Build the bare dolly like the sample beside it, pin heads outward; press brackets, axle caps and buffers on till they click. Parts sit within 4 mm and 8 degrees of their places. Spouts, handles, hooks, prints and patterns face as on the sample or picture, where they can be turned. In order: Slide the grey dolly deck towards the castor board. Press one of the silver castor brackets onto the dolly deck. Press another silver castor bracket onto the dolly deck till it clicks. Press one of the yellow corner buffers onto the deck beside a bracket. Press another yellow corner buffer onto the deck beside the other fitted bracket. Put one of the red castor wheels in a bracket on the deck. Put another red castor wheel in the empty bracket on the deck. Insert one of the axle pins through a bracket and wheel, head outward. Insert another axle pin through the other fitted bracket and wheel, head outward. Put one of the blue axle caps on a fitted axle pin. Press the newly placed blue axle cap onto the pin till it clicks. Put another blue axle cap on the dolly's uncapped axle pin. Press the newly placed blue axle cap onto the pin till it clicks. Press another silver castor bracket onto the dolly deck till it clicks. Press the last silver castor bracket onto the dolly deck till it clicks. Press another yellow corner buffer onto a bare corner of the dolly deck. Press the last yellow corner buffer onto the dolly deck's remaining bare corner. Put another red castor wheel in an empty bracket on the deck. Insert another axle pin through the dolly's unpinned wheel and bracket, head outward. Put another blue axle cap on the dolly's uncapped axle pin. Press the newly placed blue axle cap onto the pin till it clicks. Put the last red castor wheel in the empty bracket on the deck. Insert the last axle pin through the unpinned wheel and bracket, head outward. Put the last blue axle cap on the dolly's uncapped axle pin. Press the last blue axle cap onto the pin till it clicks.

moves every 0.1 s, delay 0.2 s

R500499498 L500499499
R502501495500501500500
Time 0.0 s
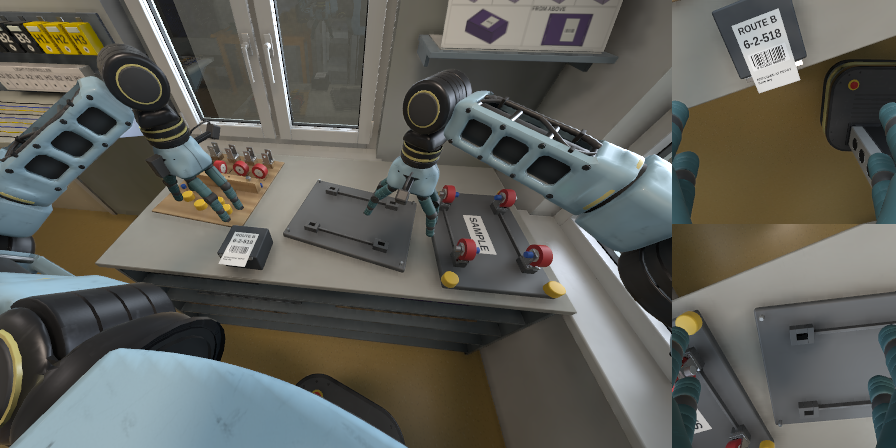C550 R532586327500600500410500544111t519434631i519566631m481566631r481434631e579541267 L431580331500600500590500456112t519566631i519434631m481434631r481566631e384558282 E526549

R506503488500504500500
R513510476500509500500 L501499498
R520517461500514500500
R526526449500518500500
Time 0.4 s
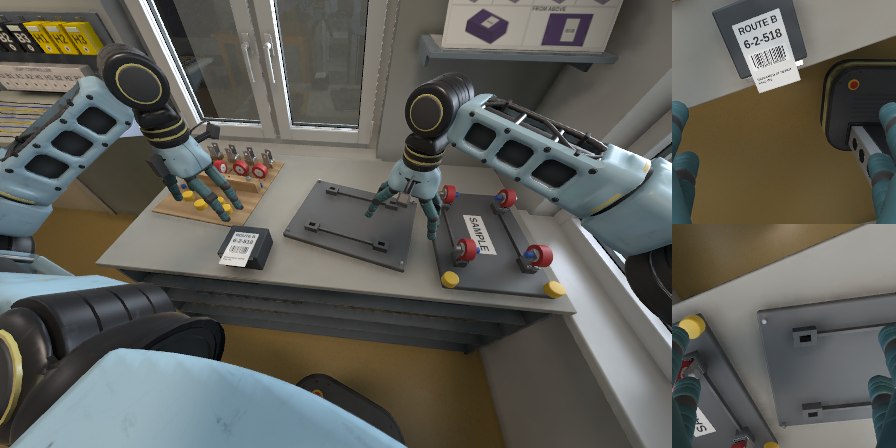C550 R534587323500600500412500548111t519434631i519566631m481566631r481434631e583542265 L431580332500600500590500456112t519566631i519434631m481434631r481566631e384558281 E526549

R530534442500521500500
R531539439499523500500e548515460
R532542439499524500500
R533544441499524500500
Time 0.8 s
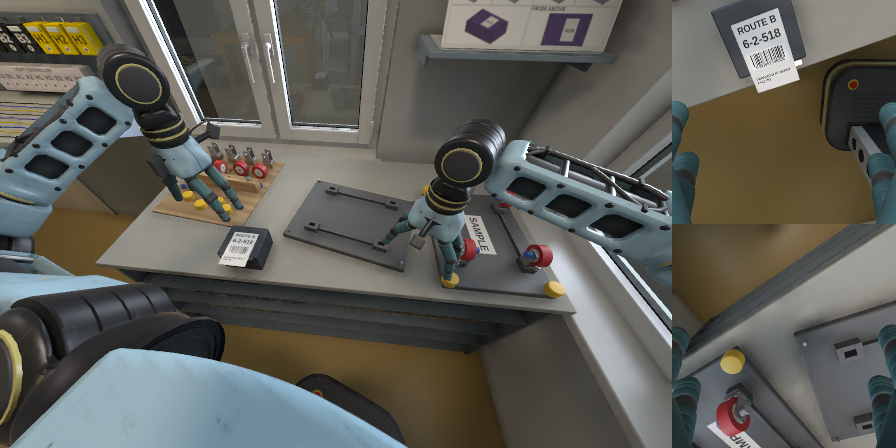C550 R542596308500600501424500565111t519434631i519566631m481566631r481434631e596546258 L431580331500600500590500456112t519566631i519434631m481434631r481566631e383558282 E526549

R535546444499524501500
R537549448499525501500
R539550451498525500500
R541550455499525500500
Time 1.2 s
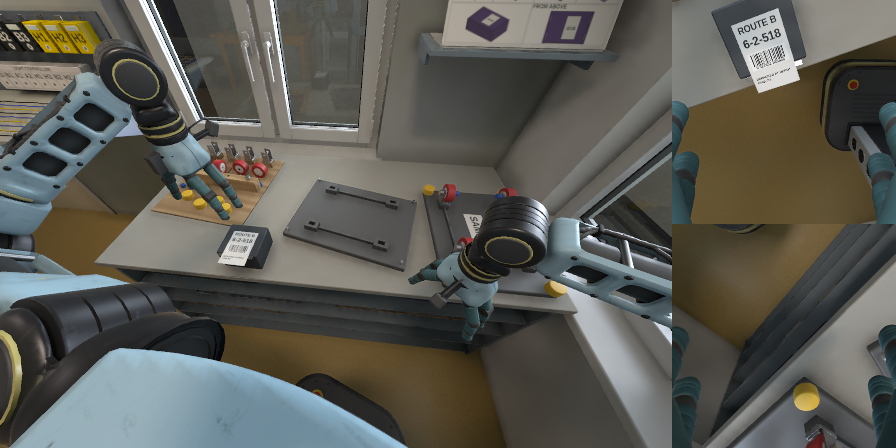C550 R554611288500600501446499584111t519434631i519566631m481566631r481434631e611551241 L431579332500600500590500456112t519566631i519434631m481434631r481566631e384558282 E526549

R544550458499524500500e516513441
R546549458499523500500
R548547457499522499500
R546545453500520499500 L500500499
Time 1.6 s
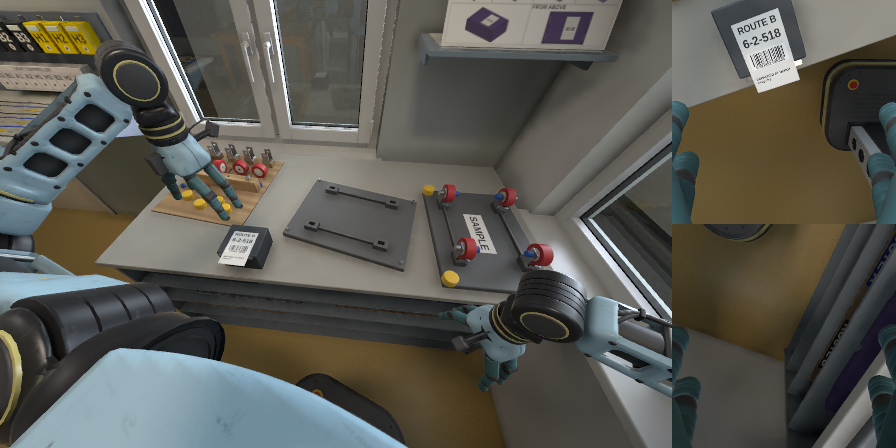C550 R568630273499600500474499597111t519434631i519566631m481566631r481434631e620559221 L431580332500600500590500456112t519566631i519434631m481434631r481566631e383558282 E526549

R544542449500519499500
R539540444500518499500
R533538440500517500500
R523537436500515500500
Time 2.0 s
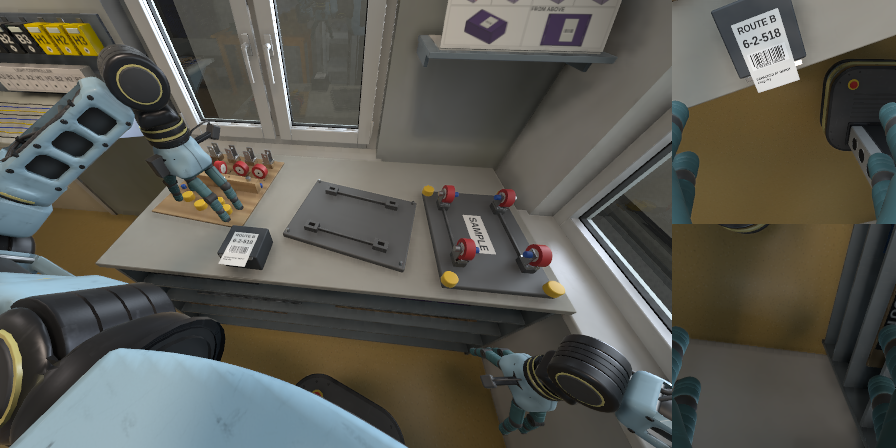C550 R586648253500600500502500600111t519434631i519566631m481566631r481434631e620561193 L431580332500600500590500456112t519566631i519434631m481434631r481566631e383558282 E526549

R513536434500514500500
R502535436500513499500
R491532441499512499500
R486526453499510500500
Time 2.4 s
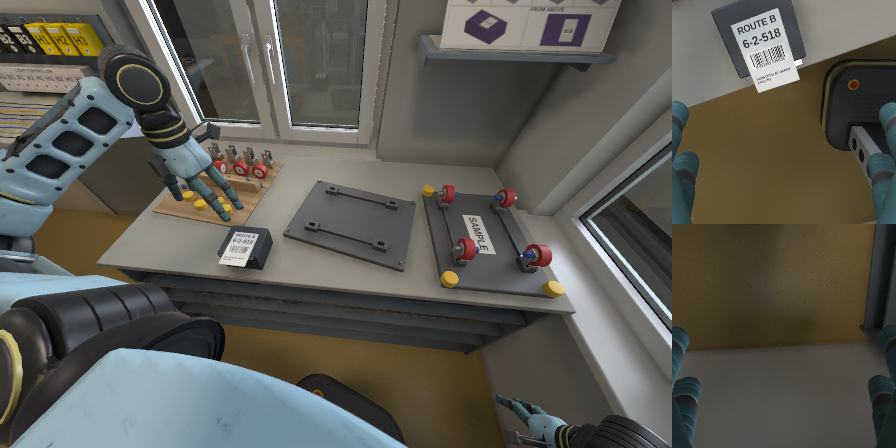C550 R592660234500600501518499598111t519434631i519566631m481566631r481434631e617558180 L431580332500600500590500456112t519566631i519434631m481434631r481566631e383558282 E526549

R485519467500507500500
R490511481
R494505492
hold
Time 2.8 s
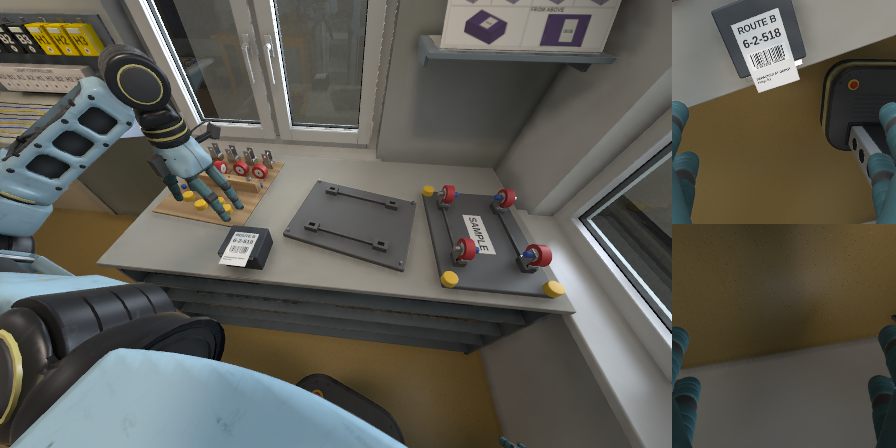C550 R588669218500600500529500596111t519434631i519566631m481566631r481434631e615557175 L431580332500600500590500456112t519566631i519434631m481434631r481566631e383558282 E526549

hold
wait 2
L500500500
L500502501500501499500
R500500499 L500505503499502497500
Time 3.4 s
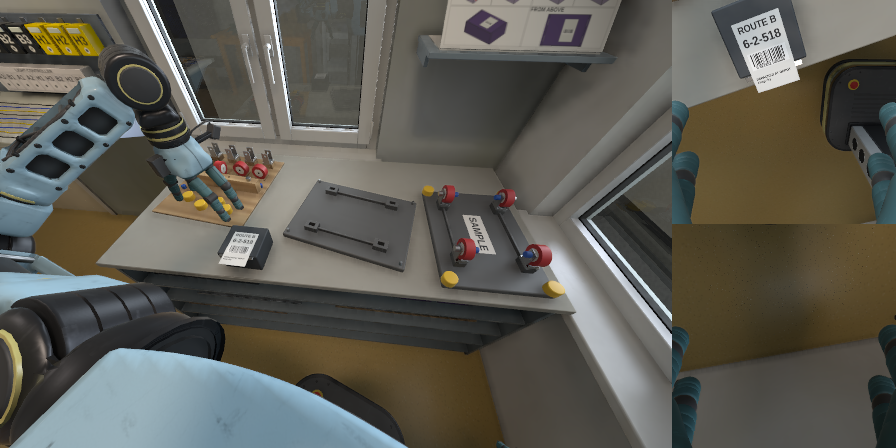C550 R587670217500600500529500596111t519434631i519566631m481566631r481434631e615557175 L431580332500600500590500456112t519566631i519434631m481434631r481566631e383558282 E526549

L500509504498503496500e500508499
L500512506498504495500e502512501
L502516508498505493500e503514502
L504519510498506492500e504515503
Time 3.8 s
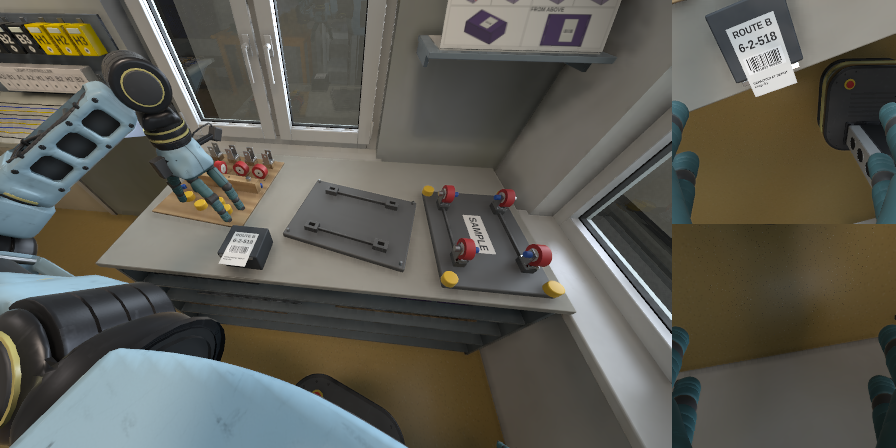C550 R587670217500600500529500596111t519434631i519566631m481566631r481434631e615557175 L431582333503600498589496454112t519566631i519434631m481434631r481566631e383559282 E526549

L506523512498508491500e505517504
L509526513498510490500e506519505
L513530515498512489500e508521507
L518533515498513488500e511523510
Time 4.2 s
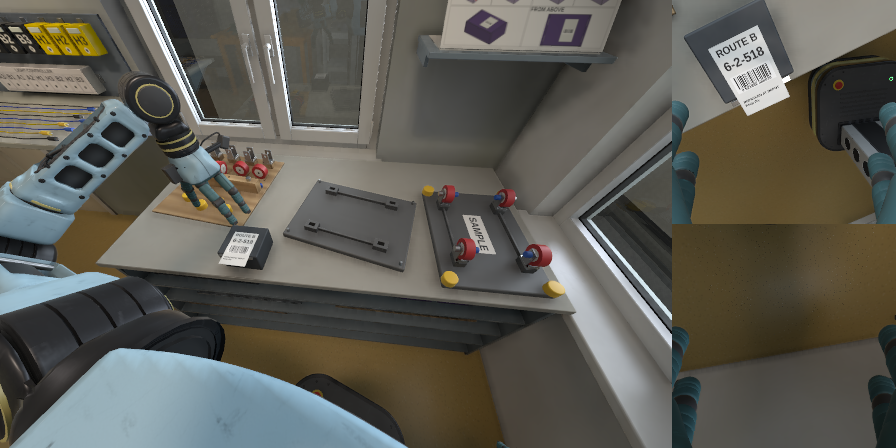C550 R587670217500600500529500596111t519434631i519566631m481566631r481434631e615557175 L433590337513599494584486447112t519566631i519434631m481434631r481566631e385564283 E526549

L523534516499515488500e513524512
L530535516500518488500e517525516
L535536516501520489500e519522519
L540536516503522490500e522519522
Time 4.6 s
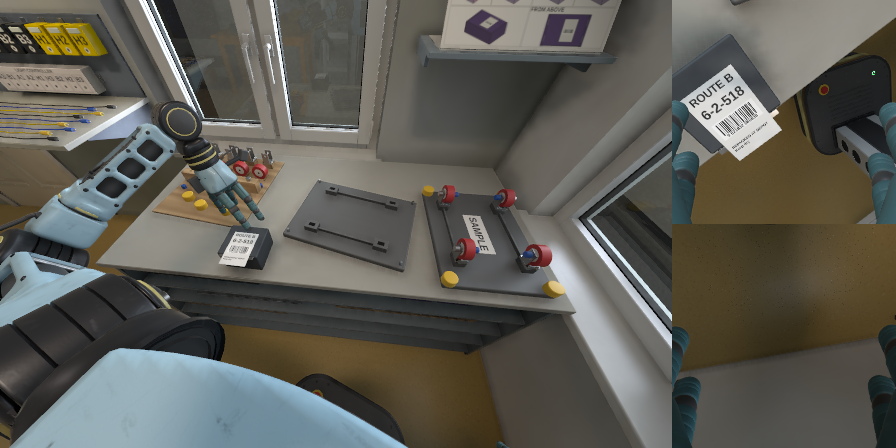C550 R587670217500600500529500596111t519434631i519566631m481566631r481434631e615557175 L441603343527596487568472432112t519566631i519434631m481434631r481566631e389573288 E526549

L544534516504523492500e524516524
L547531515505525493500e526512527
L547528514506526495500e527506528
L545525514508526497500e527500529
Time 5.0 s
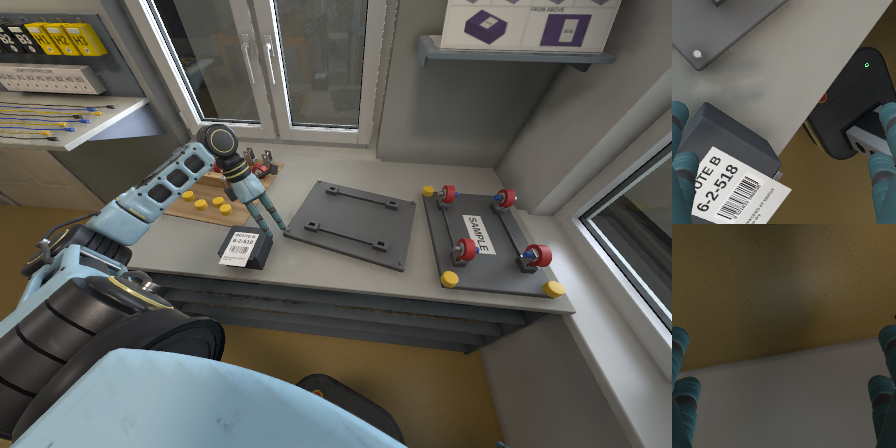C550 R587670217500600500529500596111t519434631i519566631m481566631r481434631e615557175 L454614348531593482547468417112t519566631i519434631m481434631r481566631e395578294 E526549

L541522514510526500500e526495527
L536519515511526502500e525490527
L531516516511525503500e524487525
L524512518511524505500e523484523
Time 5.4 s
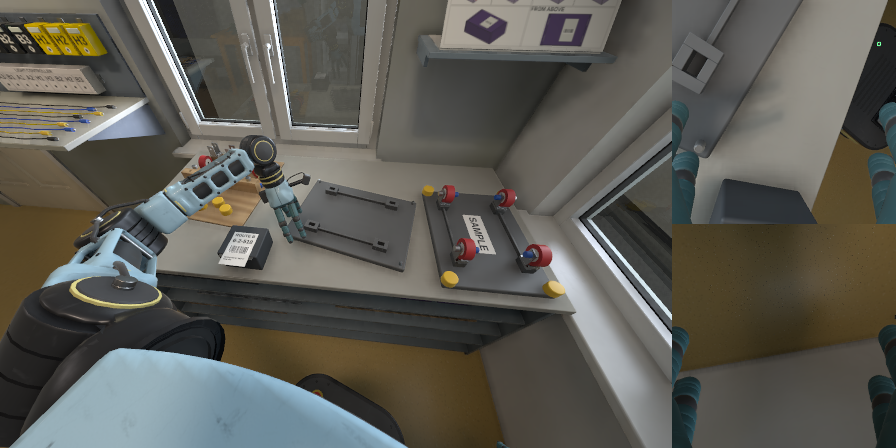C550 R587670217500600500529500596111t519434631i519566631m481566631r481434631e615557175 L470624353527594480517475405112t519566631i519434631m481434631r481566631e405579304 E526549

L517509518511522506500e521482521
L510506519511520508500e518482517
L505503520511517508500e516481515
L501500520510515508500e513481512
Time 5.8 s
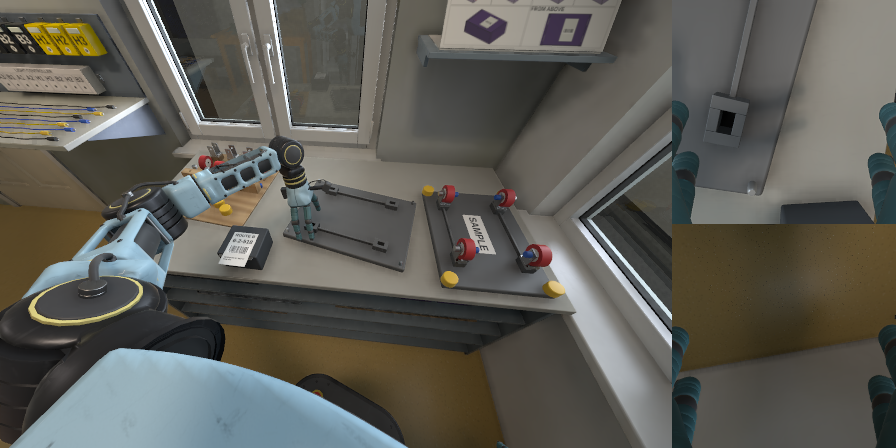C550 R587670217500600500529500596111t519434631i519566631m481566631r481434631e614557175 L478628360516598486489487401112t519566631i519434631m481434631r481566631e414574313 E526549

L499498518509513507500e511483510
L497498516508510506500e509486508
L497497512506508505500e507489506
L497498508504505504500e505492504
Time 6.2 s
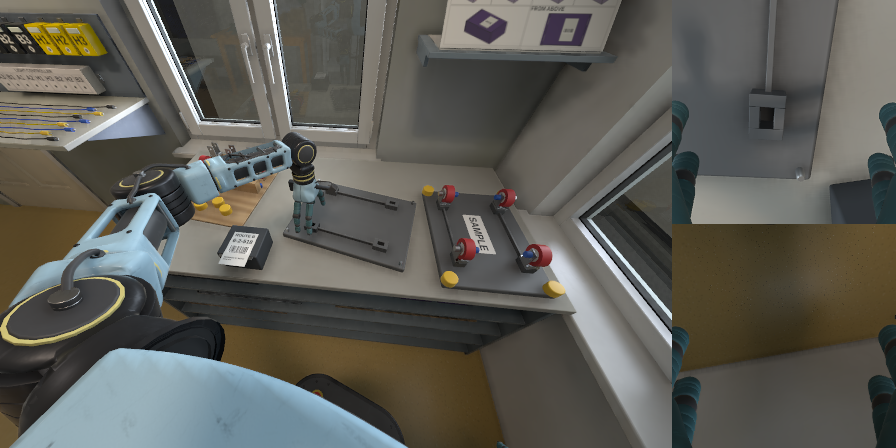C550 R587670217500600500529500596111t519434631i519566631m481566631r481434631e614557175 L478629367504600495471497404112t519566631i519434631m481434631r481566631e419568318 E526549

L498498504
hold
hold
hold
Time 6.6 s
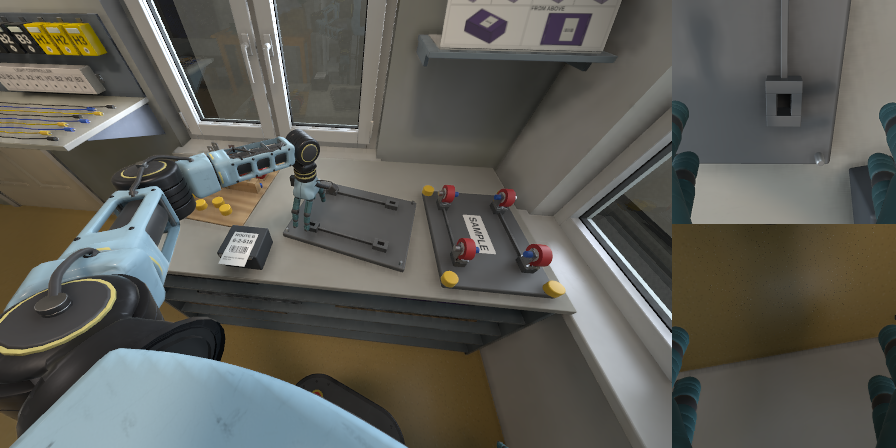C550 R587670217500600500529500596111t519434631i519566631m481566631r481434631e614557175 L477628371500600500466500406112t519566631i519434631m481434631r481566631e421564319 E526549

hold
hold
L499499499
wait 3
E508496
E530486
E555474
E570468
E562471
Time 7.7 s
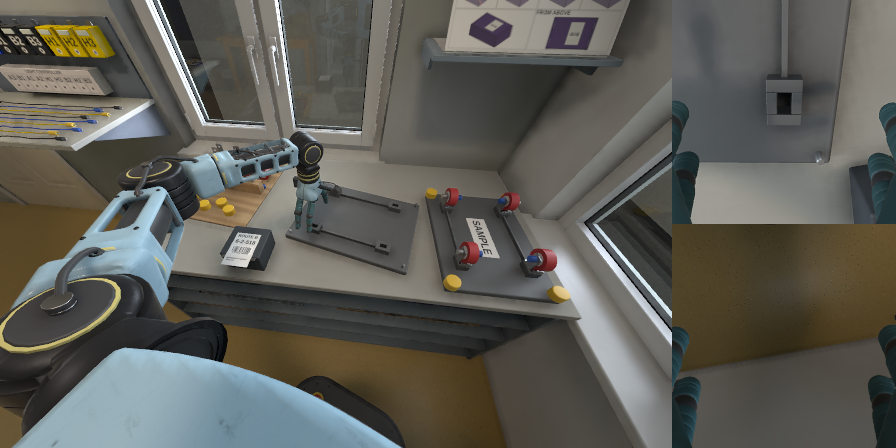C548 R586670211500600500535500594111t519434631i519566631m481566631r481434631e611558167 L486628371500600500460500408112t519566631i519434631m481434631r481566631e426565323 E530548

hold
hold
hold
hold
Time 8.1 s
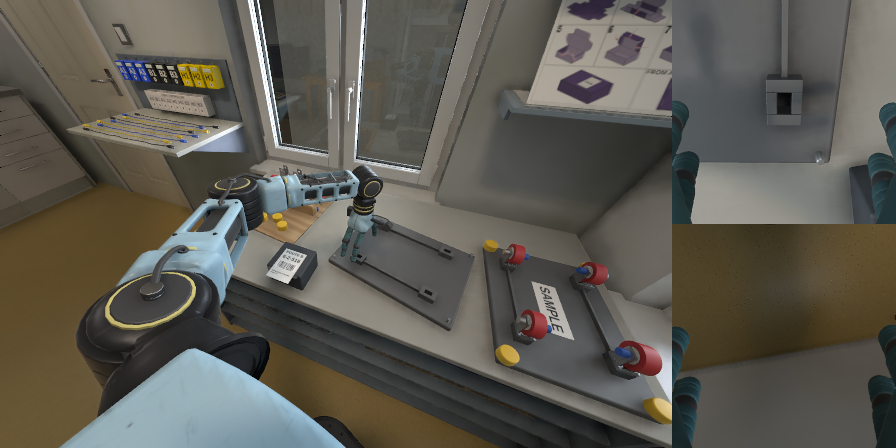C542 R580673189500600500556500583111t519434631i519566631m481566631r481434631e594560141 L520631369500600500440500420112t519566631i519434631m481434631r481566631e451568336 E543541

hold
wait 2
L499503499t500489500i500511500m500511500r500489500
L499506499t500488500i500512500m500512500r500488500
L499511499t500489500i500511500m500511500r500489500
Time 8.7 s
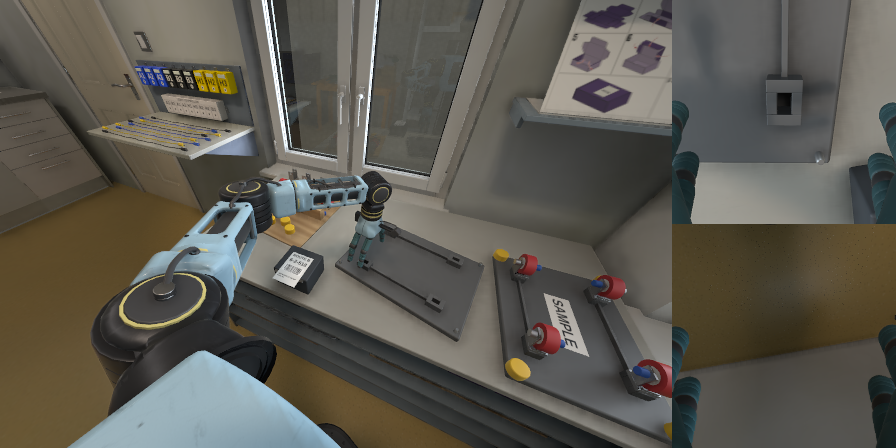C541 R580673188500600500557500582111t519434631i519566631m481566631r481434631e593560140 L522632368500600500439500421111t519563631i519436631m481436631r481564631e453568337 E544541

L499514499t500489500i500511500m500511500r500489500
L499514499t500489500i500511500m500511500r500489500
L499511500t500489500i500511500m500511500r500489500
Lt500489500i500511500m500511500r500490500
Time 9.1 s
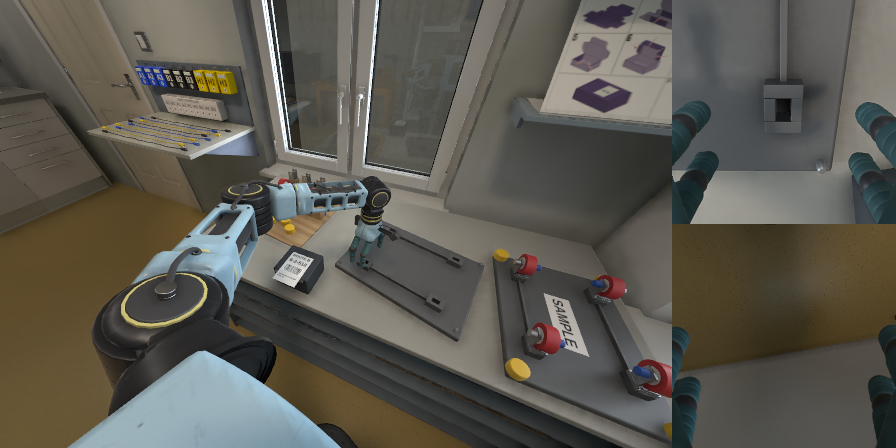C541 R580673188500600500557500582111t519434631i519566631m481566631r481434631e593560140 L522636368500600500439500421080t519547632i519451632m481451632r481549632e453570337 E544541

Lt500489500i500511500m500511500r500489500
Lt500495500i500511500m500511500r500489500
Lt500495500i500504500m500504500r500496500
Li500505500m500505500r500495500
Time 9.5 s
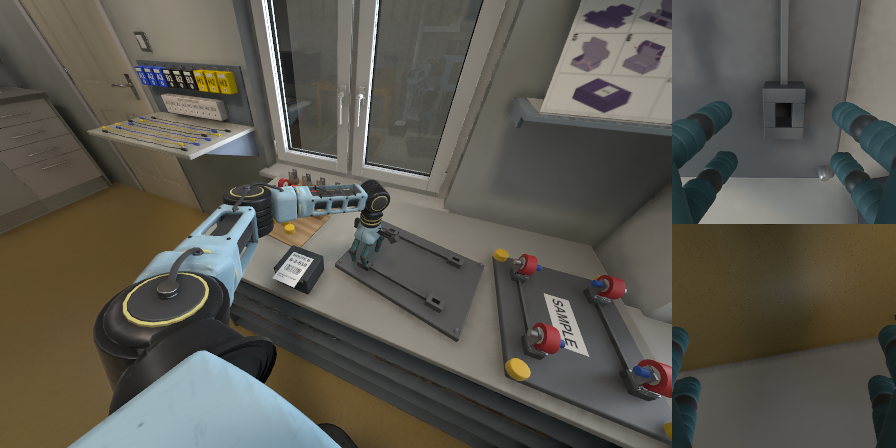C541 R580673188500600500557500582111t519434631i519566631m481566631r481434631e593560140 L522638368500600500439500421057t519536632i519462632m481462632r481538632e453570336 E544541

Lt500494499i500507499m500507499r500493499
L500503499t500497499i500505499m500505499r500495499
L500509499t500500499i500501500m500501500r500499500
L501517498t500502500
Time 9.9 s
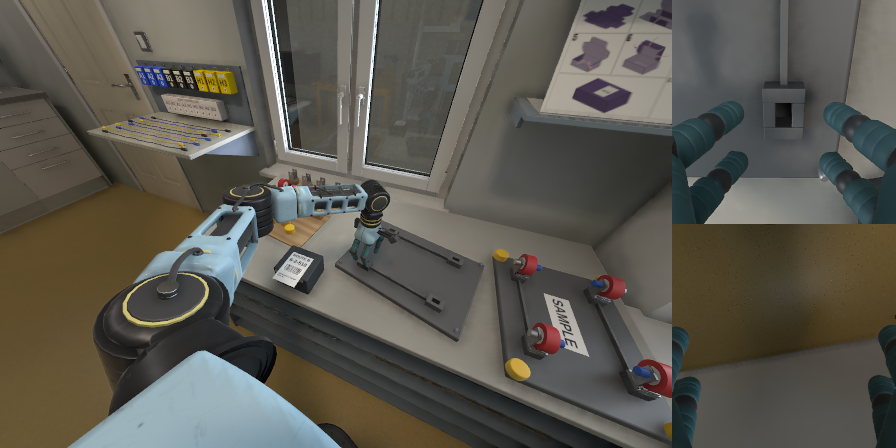C541 R580673188500600500557500582111t519434631i519566631m481566631r481434631e593560140 L522638368500600500439500421044t519530631i519470631m481470631r481530631e453570336 E544541

L500525498501500499500i500498500m500498500
L500525499r500501500
L499520499
L499511500
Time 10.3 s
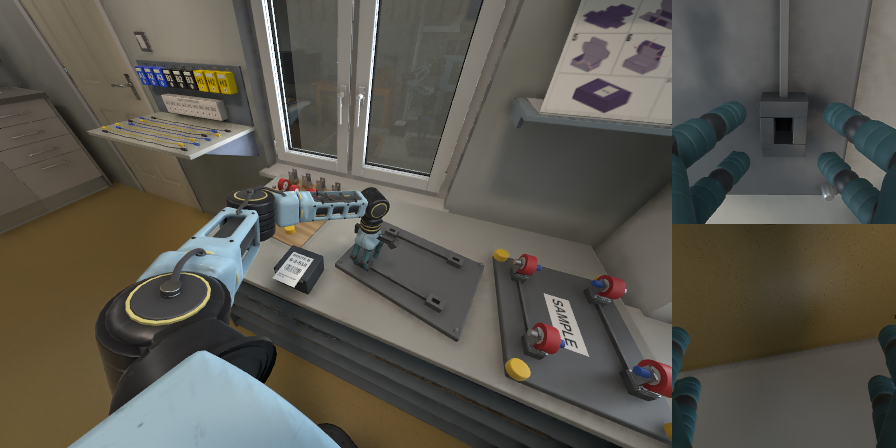C541 R580673188500600500557500582111t519434631i519566631m481566631r481434631e593560140 L522644368500600500439500421047t519532631i519469631m481469631r481531631e454572336 E544541

hold
hold
L500499499
hold
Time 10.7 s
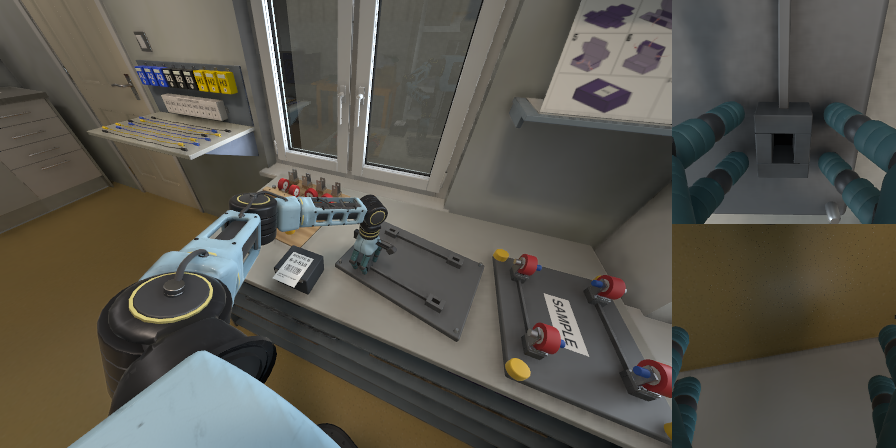C541 R580673188500600500557500582111t519434631i519566631m481566631r481434631e593560140 L522648368501600501439501421048t519532631i519468631m481468631r481532631e455574336 E544541

hold
Lt500488500i500512500m500512500r500488500
L500500500t500494499i500509498m500509498r500490498
L499501500t500497500i500503500m500503500r500496500
Lt500496500i500504500m500504500r500496500
Lt500496501r500501501
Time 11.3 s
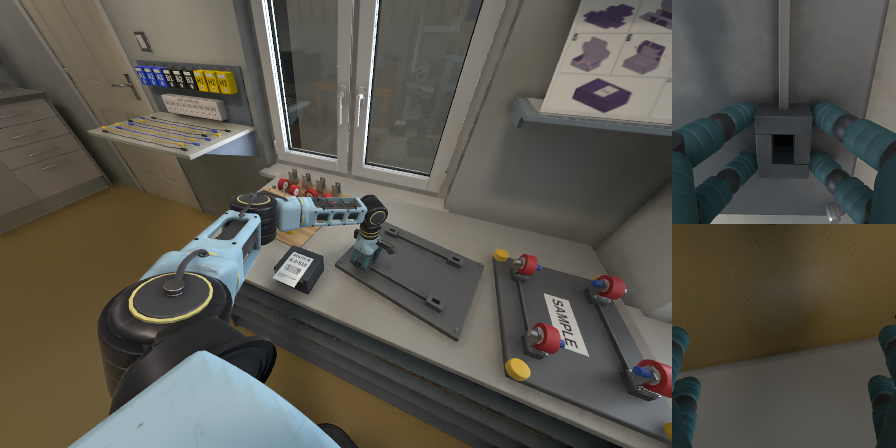C541 R580673188500600500557500582111t519434631i519566631m481566631r481434631e593560140 L522649368501600501439501421033t519525630i519476630m481476630r481524631e455574336 E544541

Lt500496500r500501500
L498499501500501500500t500495498i500509497m500509497r500489497
L496498504t500486495i500522492m500522492r500476491
L493498509500502500500t500480492i500531486m500530486r500468486
L488498514500503500500i500529487m500528487r500471487
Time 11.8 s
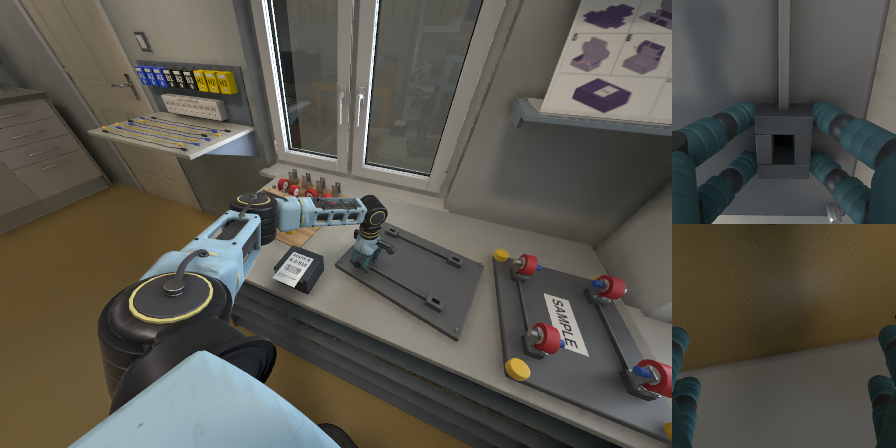C541 R580673188500600500557500582111t519434631i519566631m481566631r481434631e593560140 L522649368501600501438501421030t519523631i519477631m481477631r481523631e455574336 E544541

L483498520500505500500t500482493i500527488m500527488
L479498525500506501500t500483494m500526489r500473488
L477498529500506501500t500484494i500526489
L477498531500506500500m500525489r500474489
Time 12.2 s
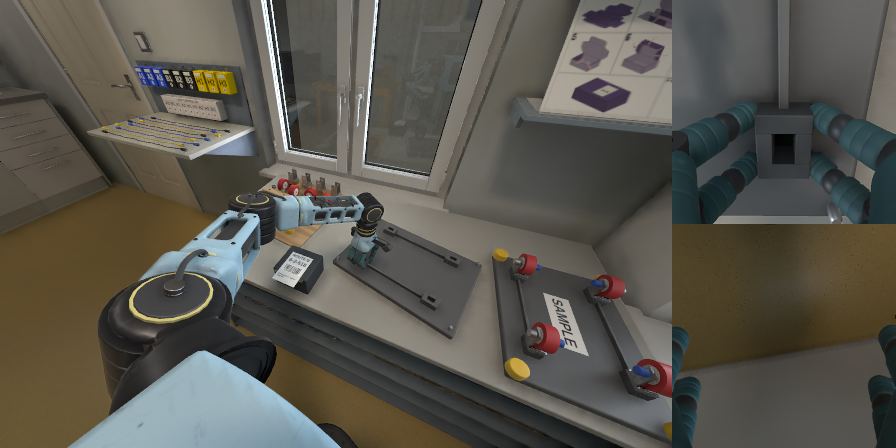C541 R579673188500600500557500582111t519434631i519566631m481566631r481434631e592560140 L519649372501600500436500424027t519521630i519478631m481479630r481522631e454574336 E544541

L477498532500507500500i500525489
L477498533500507500500
L478498533501507500500
L480498531501506500500
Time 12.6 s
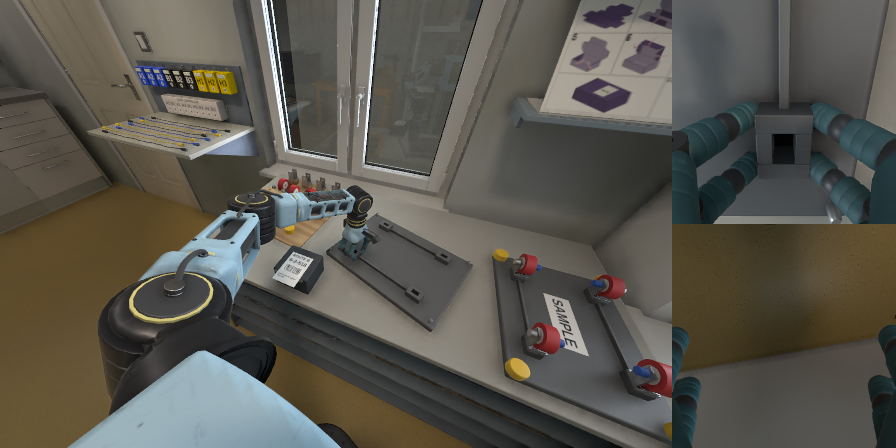C541 R579673188500600500557500582111t519434631i519566631m481566631r481434631e593560140 L513649381500600499430500429027t519522630i519478631m481478630r481522631e454574336 E544541

L483498527501505500500
L485498522500504501500
L489498516500503501500
L491498511
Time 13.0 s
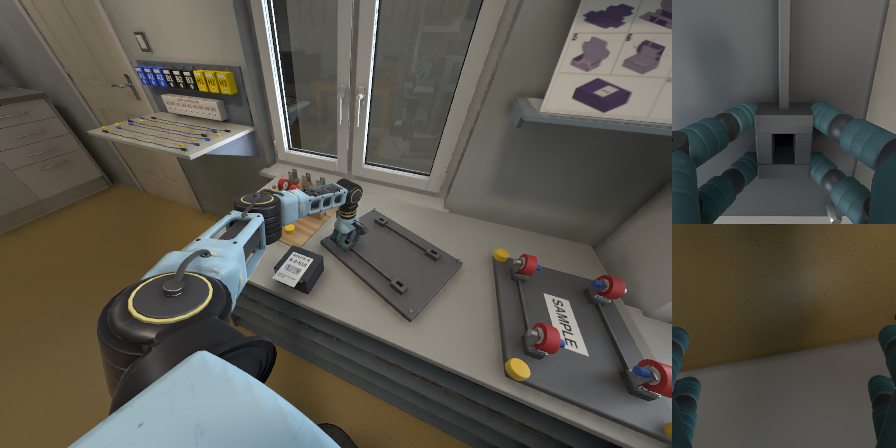C541 R579673188500600500557500582111t519434631i519566631m481566631r481434631e593560140 L506649392501600499424500435027t519522630i519478630m481478630r481522631e458574336 E544541

L494498507501501500500
hold
hold
hold
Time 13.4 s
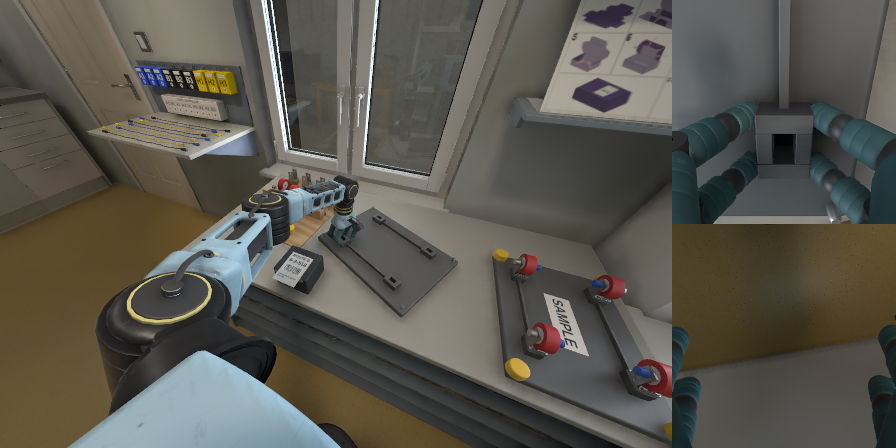C541 R579673188500600500557500582111t519434631i519566631m481566631r481434631e593560140 L504649396500600499422500437027t519522630i519478630m481478630r481522631e461574335 E544541

hold
Lt500488496i500519493m500519493r500480493
L498497500t500496499i500507498m500507498r500493498
Lt500501500i500499500m500499500r500501500
L499498500t500503500i500497500m500497500r500503500
Lt500505500i500495500m500496500r500505500
